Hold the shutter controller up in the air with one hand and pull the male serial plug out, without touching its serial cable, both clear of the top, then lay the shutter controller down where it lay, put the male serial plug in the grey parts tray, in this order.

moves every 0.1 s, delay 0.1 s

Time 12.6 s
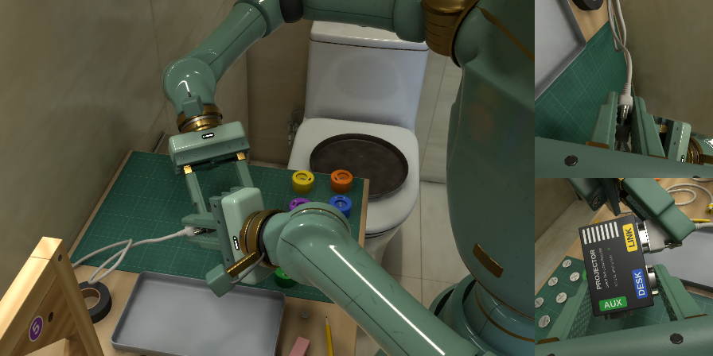C542 R485647397530552420406500465062e509610500 L472643386428545553480414546015e565628309

L488500493
R506499501499497500500 L485500491
L483500490
L488499496
L493498497
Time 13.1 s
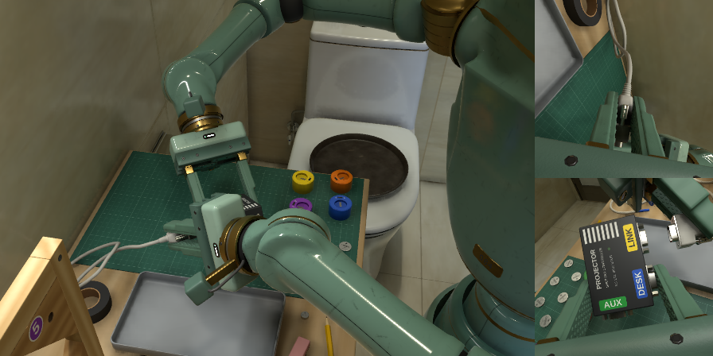C542 R486647397532551420407500463062e509610500 L466644383427545552480414547014e563626311

hold
L501499500
hold
R500499501 L501500500499500500500
R498499503501504499500 L502501498496502499500
R495500506503510498500 L504502495493504499500
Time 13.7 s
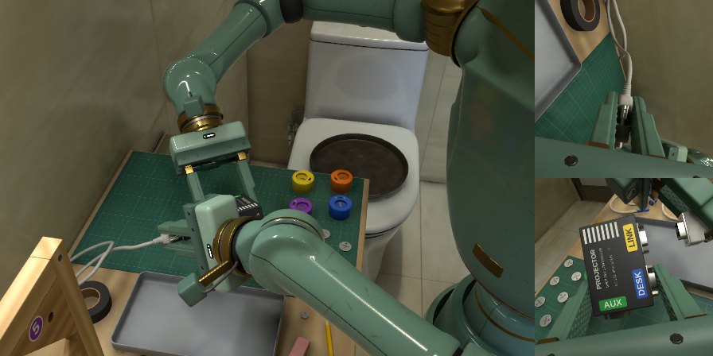C542 R485647397531551420407500464062e509610501 L465644382427546552480414548014e563625311

R493501510504516497500 L506503492489506499500
R490502514505520496500 L507505490487507498500
R488502516505522496500 L507505490486507497500
R488502516505523496500 L506505490486507497500
R488503515506524495500 L506505489486508497500
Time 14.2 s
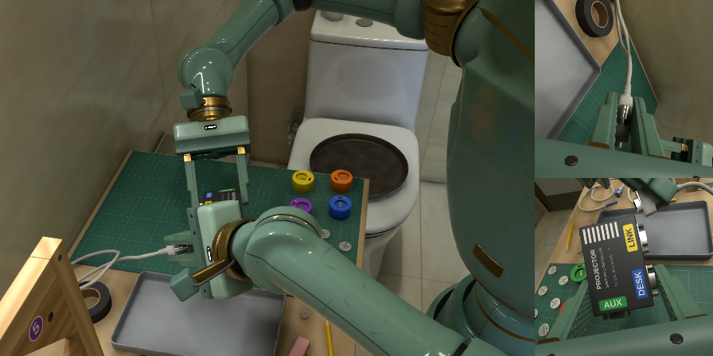C542 R480649404507557418400508498062e516606509 L468647377435559548485428567014e561616308

R487503513506524495500 L507504489486508497500
R487503510506524495500 L507504489486507498500
R487502509506524495500 L506505489486507498500
R486502507506524495500 L506505489486507497500
R486503505506523496500 L506504489487507497500
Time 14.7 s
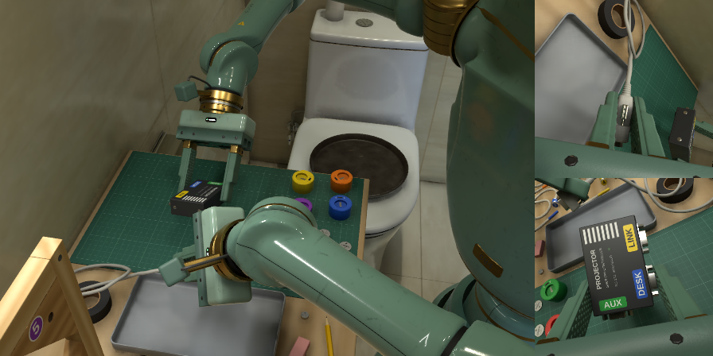C542 R472651410477567429411515542062e518603512 L471650371444573540493448585014e560607307

R486503503506524496500 L506503490489506498500
R485503502506525495500e487499486 L505503492491505498500
R485502501506525495500e484498482 L503501496494502499500
R485502500506524496500e482499478
R486503499506524496500 L501499501500500500500
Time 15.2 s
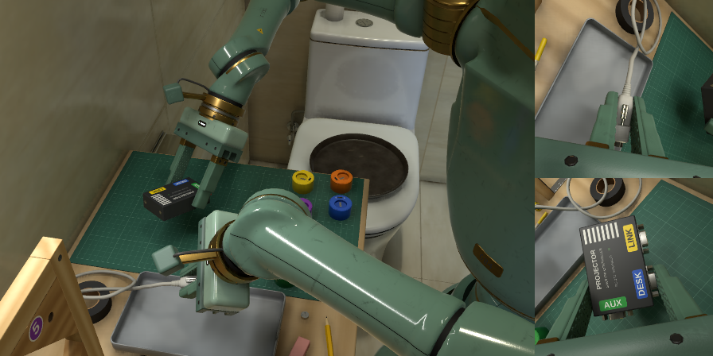C542 R464653411456576452440515578062e511603504 L473651368450580531499463593014e559603308

R486503498506524496500
R486503497506525495500
R487504498507524495500
R488506498507524495500 L500499500
R488508498506524495500
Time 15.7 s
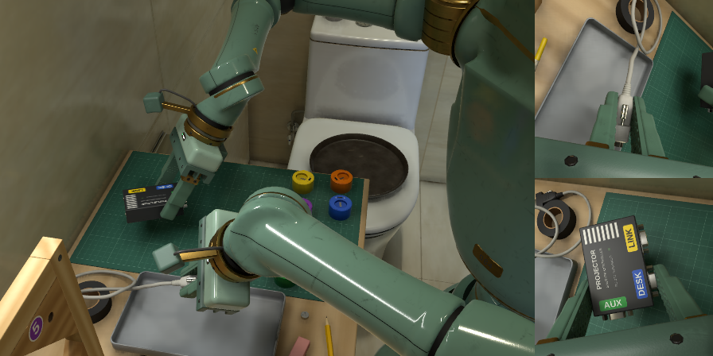C542 R456655410448584483481508598062e501603488 L473651368450580532499463593014e559603308

R489513497506523495500
R490519498506521496500
R495522498504513498500
R499523499502505499500e498508489
R502518501e499504495
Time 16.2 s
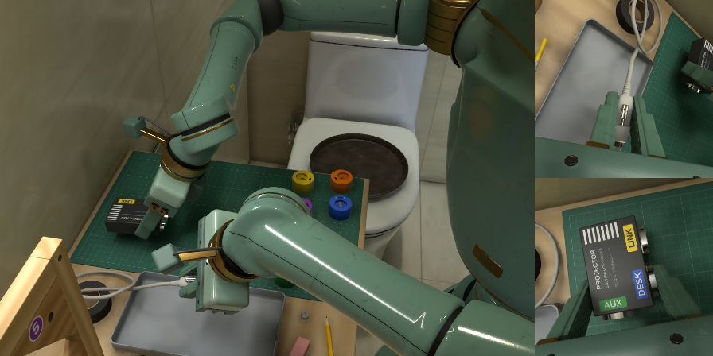C542 R451664409452587507514500599062e497605474 L473651368450580532499462593014e559603308

R502510501e500501499
R501506500e500498499
R501503499500500500517e499497498
R501501500e499498499
Re500499500
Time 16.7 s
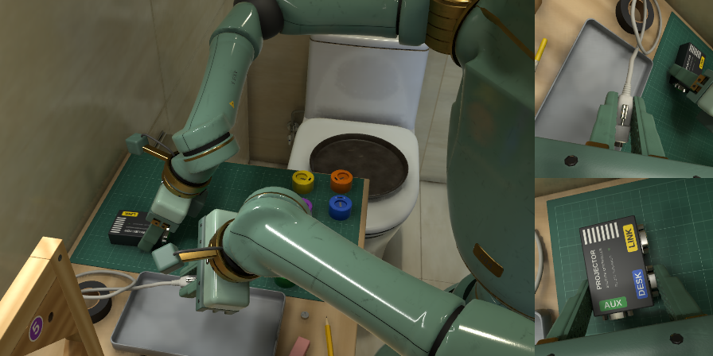C542 R452669409452587508515500599079e496605473 L473651368450580532499462593014e559603308

hold
hold
R501500500
hold
hold
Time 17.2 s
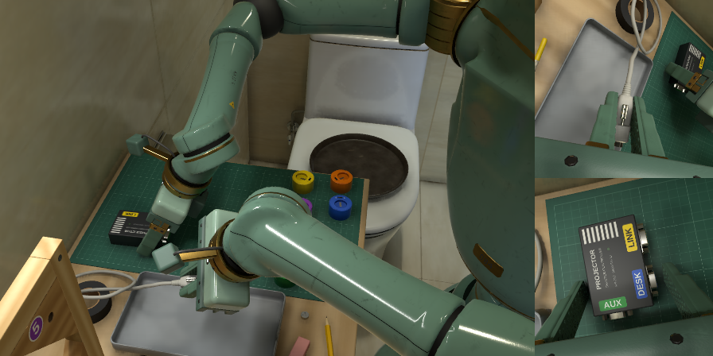C542 R451669409452588507515500599079e496605473 L473651368450580532499462593014e559603308

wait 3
L501499500
hold
R501499500
L501499500
hold
R501497500 L501500500
R501490500 L500506500
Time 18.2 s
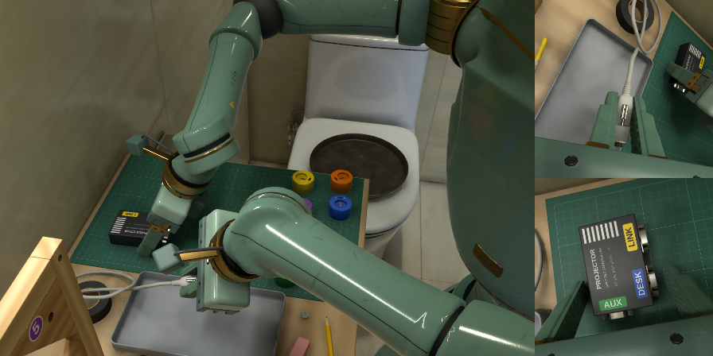C542 R452669409452588507515500599079e496604473 L473651368450580532499462593014e559603308

R502480501 L500514500
R504468503 L500520500
R507459506 L500524500
R515460515 L500523500
R522464524 L500520500
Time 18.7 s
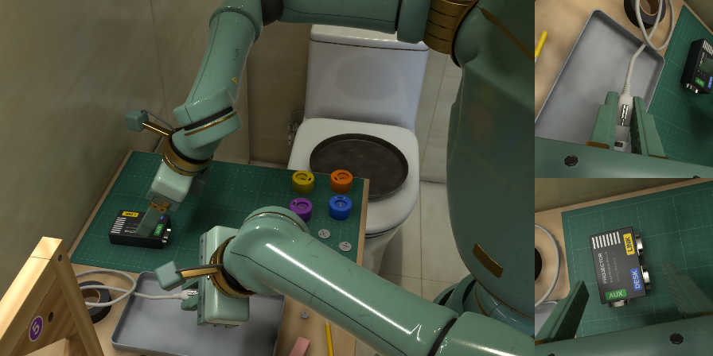C542 R454654411452587507515500599079e498596479 L473661368450580532499462593014e559609309

R525469529 L500514500
R525473529 L501509500
R520480523 L501505500
R514486516 L501503500500500500510
R507493509 L500501500500500500508
